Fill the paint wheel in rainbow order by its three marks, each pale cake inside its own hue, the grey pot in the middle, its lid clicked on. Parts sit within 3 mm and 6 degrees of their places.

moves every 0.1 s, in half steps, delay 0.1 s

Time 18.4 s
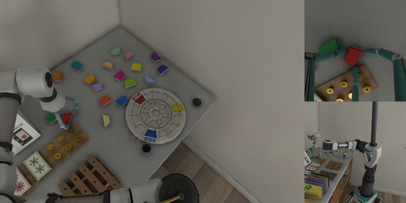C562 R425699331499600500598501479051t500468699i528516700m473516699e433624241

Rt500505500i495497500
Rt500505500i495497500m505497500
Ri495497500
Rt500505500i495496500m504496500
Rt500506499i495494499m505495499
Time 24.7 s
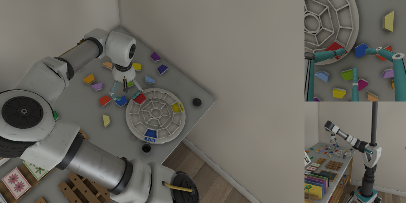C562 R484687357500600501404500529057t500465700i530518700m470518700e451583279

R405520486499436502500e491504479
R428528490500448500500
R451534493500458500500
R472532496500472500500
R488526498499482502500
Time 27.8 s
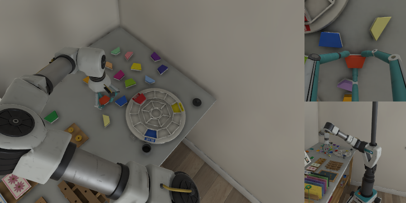C562 R463700354500600500403500477038t500477700i520512699m473515700e447586274

R505458498500522500500
R509458500500544500500e498504499
R517458503500566500500
R527458506500582500500
R537462507500590500500
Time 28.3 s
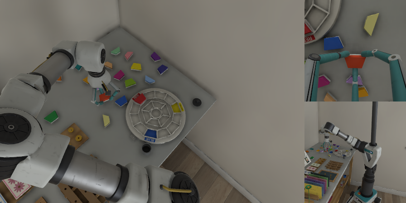C562 R465691354500600500400500509038t500477700i520512699m473515700e446586272

R544466508500594500500e491522516
R547474510499594502500
R550478512500594500500
R553484511500594500500
R553490511500594500500
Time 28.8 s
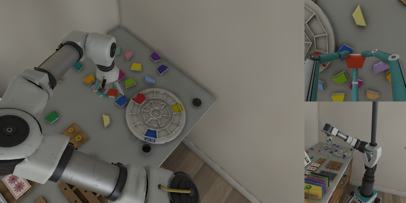C562 R473687356500600500424500565038t500477700i520512699m473515700e445589274

R553494511500596500500e496530537
R555496512500596500500
R555496512500596500500
R555498512500594500500
R555498512500594500500e498534540
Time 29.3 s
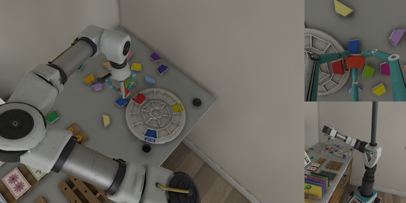C562 R484686359500600500484500599038t500477700i520512699m473515700e444595280

R555498512500594500500e503528543
R555496512500596500500e503530543
R555496512500596500500e507528545
R557498513501596498500e504530541
R552498513501594498500
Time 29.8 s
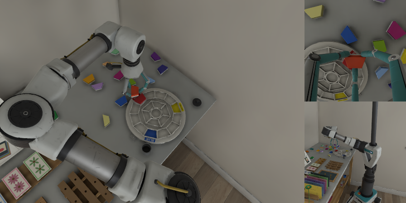C562 R496686362500600500557500583038t500477700i520512699m473515700e445602290

R553498511501594498500
R555496512502594501500
R555500512502594501500
R551502510502590501500
R547506510500584500500
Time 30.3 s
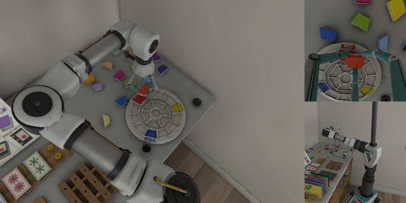C562 R507686365500600500596500528038t500477700i520512699m473515700e447608299

R539510508500574500500e516518537
R531514506500562500500e510518526
R523516504500550500500e507518520
R513516501500536500500e504516514
R507514499500524500500
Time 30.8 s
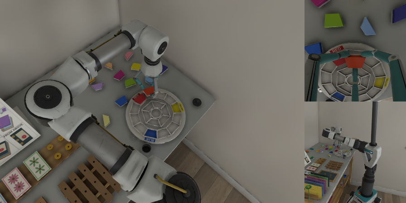C562 R513689367500600500599500487038t500477700i520512699m473515700e449611304

hold
hold
R503500499
R503498499
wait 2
R503508499500498500500
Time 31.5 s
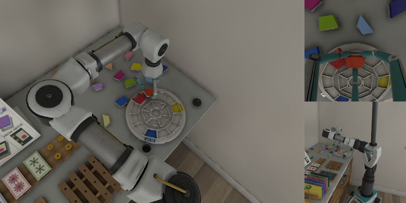C562 R513691367500600500598500479038t500477700i520512699m473515700e450612304

R505516498500496500500
R505522498
R503520499
R503516499
R501512498
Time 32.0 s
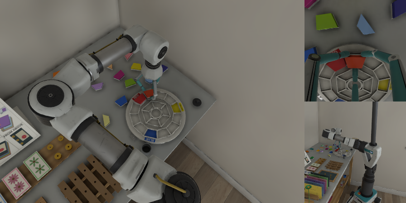C562 R513695367500600500598500481038t500477700i520512699m473515700e450613305

R503510499
R503508499
hold
hold
Rt500497500i503500501
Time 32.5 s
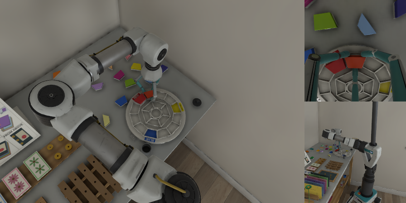C562 R513697367500600500598500481038t500477699i520512699m473515700e450613305

Rt500495500i504500501
Rt500495500i504500501
Ri502501501
Rt500500501i501501501m504498499
Rt500502500i499500500m500501500
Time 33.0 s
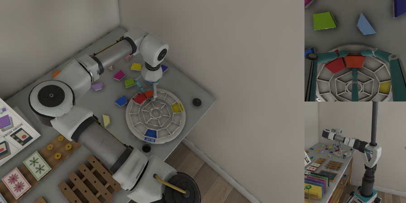C562 R514697367500600500598500481042t500472699i522511699m474514700e450613305

R501498498t500501500i500501500m499501500
R503498499t500500499i501501500m498501500
R501486498502498501500t500498500i503502500m498501500
R501466498502496501500t500497500i503502500m498501500
R483448502502482501500t500493500i508505500m496503500
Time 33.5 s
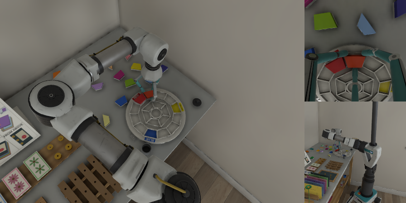C562 R513696367500600500598500481045t500472699i524512699m471516700e450613305

R457438508500460500500i506504500m498502499
R419448514500436500500t500496500m500501499
R386466519500418500500
R364484523499410502500t500499500i500501500e476484448
R354494524499406502500e480490454
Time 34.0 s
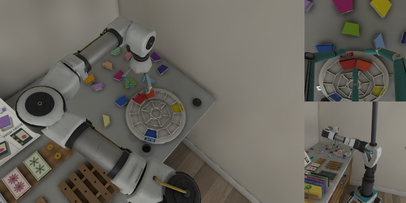C562 R496686370500600500597500525057t500466699i530517699m469518699e445609296

R350496526499404502500e484490459
R351496525500404500500e487498470
R351496525500404500500e491498479
R351498525502404501500e495502493
R350498526501404503500e499506502
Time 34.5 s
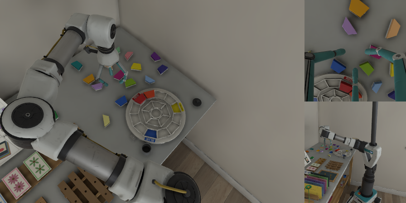C562 R468686375501600499563500578057t500465699i530517699m469518699e443607289

R350498526501404503500e502510513
R353498526501404503500e505516524
R351498525501404503500e508522534
R352498523501406503500e513526546
R357498523499406502500e522534563
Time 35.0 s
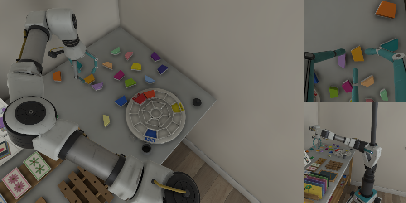C562 R432687382500600499491501600057t500465699i530517699m469518699e443609292

R366502524501412503500e526542572
R378510521501420503500e533554585
R400522515501432503500e536562584
R422532512501442503500
R451534505501456503500
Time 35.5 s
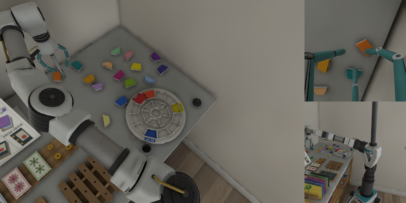C562 R407690386501600499439501579057t500465699i530517699m469518699e449619306

R476532502501470503500
R492522498501484503500
hold
hold
hold
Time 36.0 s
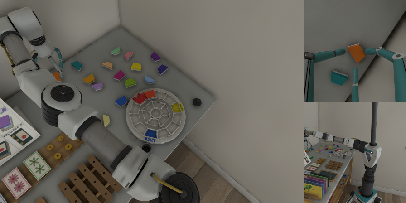C562 R403695387500600500428500570057t500465699i530517699m469518699e450623309

R506498494
hold
R506500494
R507508492
R508518490500498500500
R506524490
R505524491
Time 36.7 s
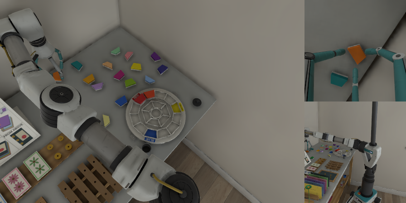C562 R403697387500600500428500570057t500465699i530517699m469518699e449624308

R506516494
hold
hold
hold
hold
hold
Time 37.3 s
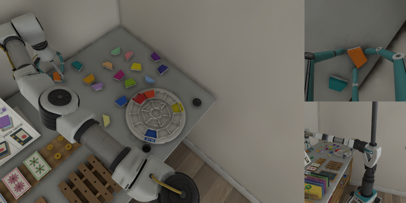C562 R403700386500600500428500569057t500465699i530517699m469518699e449625307

hold
R506496494
hold
R506496494
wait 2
Rt500504500i495497500m504497500
hold
Rt500504500m504497500
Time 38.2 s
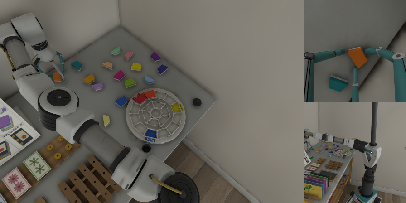C562 R403700386500600500428500569052t500467699i527516699m471517699e449625307

Rt500504500i495497500m504498500
Rt500504500m505498500
Rt500504500
Rt500504501i495496500m505498501
Ri494496499m505499500
Rt500504500i493495498m506499499
Rt500507499i493495498m509498498
Rt500508498m509499498
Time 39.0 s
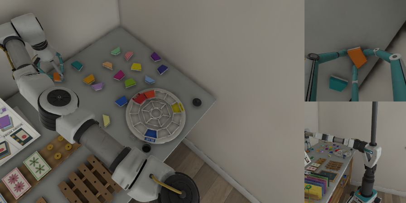C562 R403700386500600500428500569042t500473700i525514700m477513700e449625307

hold
hold
R506482494
R510464494502498501500
R524440493502492501500
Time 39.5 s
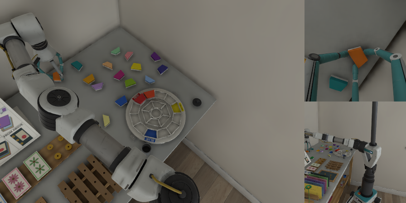C562 R404698386500600500428500569039t500477700i527515701m479512700e448624307

R547428490500482500500e498452483
R584432485500474500500
R617448478500468500500
R644468475500466500500
R654482474500464500500e492452457
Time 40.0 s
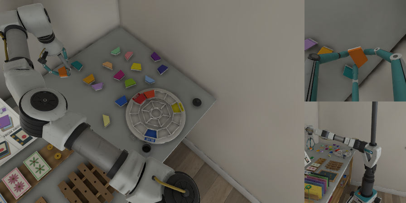C562 R418687384499600500418499558039t500477700i527515701m479512700e446612298

R660492475499462497500e498458471
R660496475499462497500
R660498475499462497500
R658498476501462498500
R658496476501462498500e519466511
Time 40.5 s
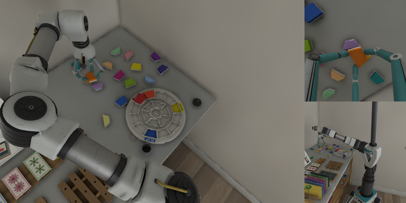C562 R454686379499600500405499531039t500477700i527515701m479512700e445600289

R659498474499462497500e525466521
R659496474499462497500e529464525
R660498475499462497500e534470537
R658498476500462500500
R658498476500462500500
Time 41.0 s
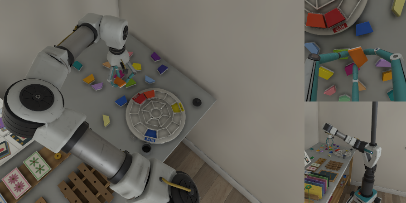C562 R483686374499600500400499507039t500477700i527515701m479512700e450592292

R658498476501464498500
R651498476499464497500e550476553
R638498478499466497500
R623500481498470499500
R601508483500476500500
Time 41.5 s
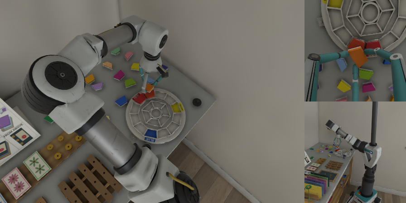C562 R517686369499600500402499479039t500477700i527515701m479512700e463584304

R577518486501480498500
R551524490501486498500
R529524493
R514516496
R505508498500498500500
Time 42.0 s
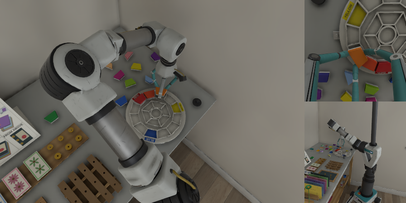C562 R527690367500600500405500470039t500477700i527515701m479512700e468584309

hold
hold
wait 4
R500498500
hold
hold
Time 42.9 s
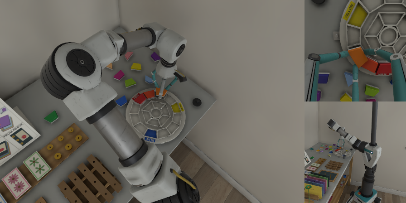C562 R528691367500600500405500469039t500477700i527515701m479512700e468584310

hold
R503496499
hold
R503498499
R503506499
R505514498
R505518498
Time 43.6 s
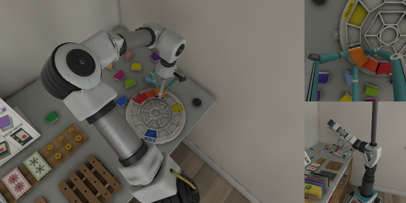C562 R527692368500600500405500469039t500477700i527515701m479512700e468584310

R505518498
R503516499
R501514498
R501512498
R503508499
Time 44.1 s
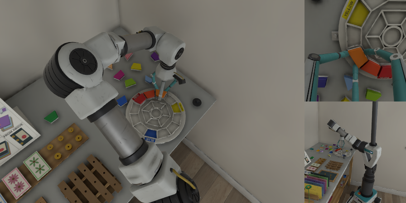C562 R527696368500600500405500469039t500477699i527515701m479512700e468586311

R503504499
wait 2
Rt500499500i493496499m499500500
Ri498499500m499500500
Ri501500500
R503492499i501501500m500501500
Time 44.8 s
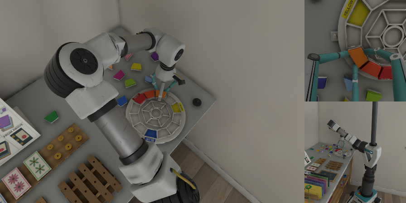C562 R527697368500600500405500469040t500476700i527515701m478512699e468586312

R503476499501502498500t500499500i502501500m499502500
R496454500501506498500t500497500i502501500m498502500
R468442505500516500500t500493500i504502499m494504500
R432440510500528500500t500491500i504503499m492504500
R394458519500542500500t500493500i501501499e451514452
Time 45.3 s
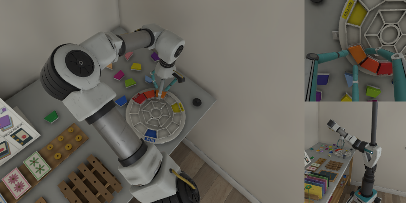C562 R526691368500600500404500472048t500472700i531517701m476514700e467585309

R365476525500548500500i498500500
R349492528500552500500i498499500
R346498531499554502500i498499500
R344500530501554503500
R344498530501554503500e461546476
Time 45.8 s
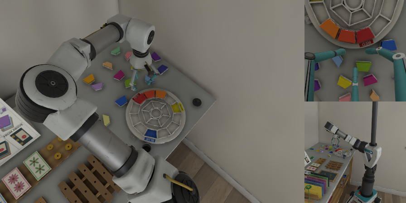C562 R496686374501600500400501509057t500465700i531518700m470518700e453593297

R345498528501554503500e469542482
R345498528501554503500
R347498527501554503500
R352500527502552501500
R365506525501548503500e489546516
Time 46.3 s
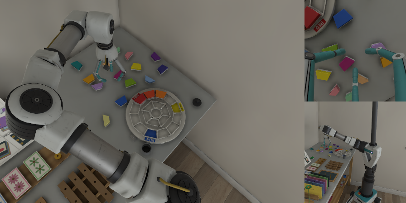C562 R466686380501600500410501543057t500465700i530517700m470518700e447600293

R383516522501544503500
R408526517501536503500
R432534510501530503500
R459536507501520503500
R482530504501514503500
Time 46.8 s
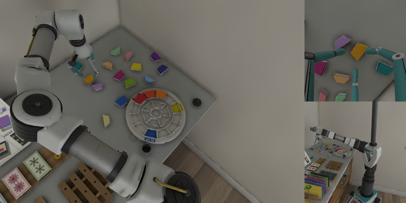C562 R440692385500600500428501569057t500465700i530517700m470518700e445610295

R496518500
R501508498
R504500497500500500500
hold
hold
R503496499
